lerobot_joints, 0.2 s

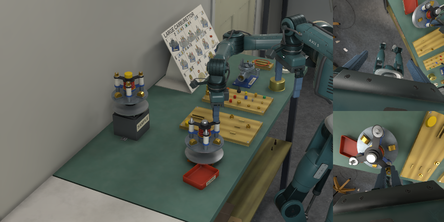R joints 85 32 -81 92 -94 96 -104, 493 -131 169, 0 1 -100, -29 -96 0, 14. L joints 133 32 -95 107 130 -97 76, 340 93 393, 0 0 -100, 0 -100 0, 110. Torso joints 434. Base. Camera 1136 1393 1198, -24 -82 -52, -96 29 -2
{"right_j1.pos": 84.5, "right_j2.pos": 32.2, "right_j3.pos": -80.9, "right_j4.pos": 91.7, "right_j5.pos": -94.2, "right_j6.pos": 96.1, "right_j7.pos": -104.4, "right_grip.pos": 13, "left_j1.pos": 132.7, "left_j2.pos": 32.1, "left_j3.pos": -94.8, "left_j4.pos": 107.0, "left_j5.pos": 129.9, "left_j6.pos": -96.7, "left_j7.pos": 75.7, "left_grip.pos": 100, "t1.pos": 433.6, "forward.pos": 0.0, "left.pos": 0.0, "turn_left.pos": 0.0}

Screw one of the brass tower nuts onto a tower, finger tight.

{"right_j1.pos": 83.9, "right_j2.pos": 32.5, "right_j3.pos": -80.0, "right_j4.pos": 92.0, "right_j5.pos": -94.8, "right_j6.pos": 96.5, "right_j7.pos": -75.2, "right_grip.pos": 7, "left_j1.pos": 132.7, "left_j2.pos": 32.1, "left_j3.pos": -94.8, "left_j4.pos": 106.9, "left_j5.pos": 129.8, "left_j6.pos": -96.7, "left_j7.pos": 75.7, "left_grip.pos": 100, "t1.pos": 433.6, "forward.pos": -0.1, "left.pos": 0.0, "turn_left.pos": 0.0}
